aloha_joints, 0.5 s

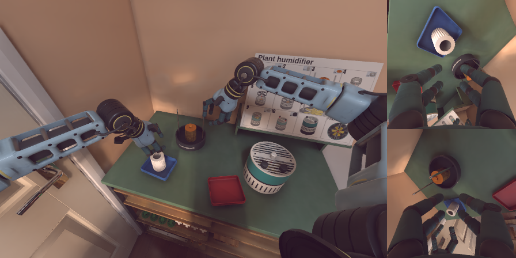R joints 103 71 -97 103 -81 68 16, 533 -291 1052, 34 29 -89, -90 -19 -40, 26, tips 19 -21 131, 19 21 130, -19 21 131, -19 -20 131. L joints 91 17 -93 85 -96 59 58, 541 -70 996, 27 -40 -88, 93 -13 34, 32, tips 18 24 131, 19 -24 131, -19 -24 131, -19 24 131. Torso joints 713. Base. Head -24 42. Camera 129 -36 1419, 68 -30 -67, -41 -91 0
[1.585, 0.301, -1.621, 1.489, -1.669, 1.035, 1.014, 0.29, 0.018, 0.024, 0.131, 0.019, -0.024, 0.131, -0.019, -0.024, 0.131, -0.019, 0.024, 0.131, 1.800, 1.247, -1.687, 1.797, -1.409, 1.194, 0.287, 0.24, 0.019, -0.021, 0.131, 0.019, 0.021, 0.130, -0.019, 0.021, 0.131, -0.019, -0.020, 0.131, 0.713, 0.000, 0.000, 0.000, -0.418, 0.735]

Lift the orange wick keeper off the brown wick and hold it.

[1.586, 0.301, -1.620, 1.492, -1.669, 1.036, 1.015, 0.29, 0.018, 0.024, 0.131, 0.019, -0.025, 0.131, -0.019, -0.024, 0.131, -0.019, 0.024, 0.131, 1.753, 0.832, -1.687, 1.318, -1.419, 1.278, -0.892, 0.26, 0.019, -0.023, 0.131, 0.019, 0.023, 0.131, -0.019, 0.023, 0.131, -0.019, -0.022, 0.131, 0.712, 0.000, 0.000, 0.000, -0.417, 0.735]
